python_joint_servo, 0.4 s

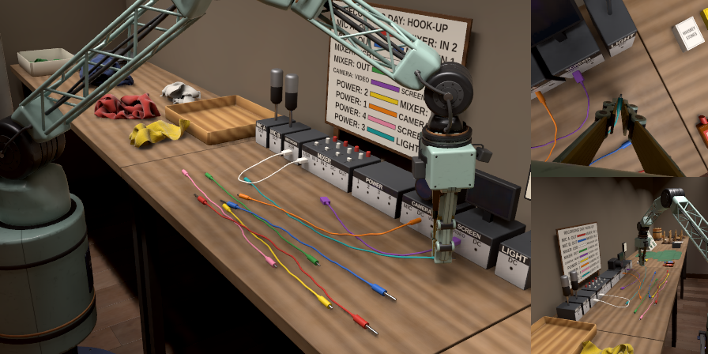R joints 36 47 74 2 54 -14, 810 -566 81, 9 -4 -100, -40 -92 0, 10. Torso joints 21. Base. Camera 106 -1404 686, 33 86 -40, 94 -35 1
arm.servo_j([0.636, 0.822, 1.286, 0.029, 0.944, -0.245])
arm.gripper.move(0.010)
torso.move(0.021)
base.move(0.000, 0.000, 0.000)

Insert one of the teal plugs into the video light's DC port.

arm.servo_j([0.651, 0.918, 1.085, 0.069, 1.047, -0.582])
arm.gripper.move(0.006)
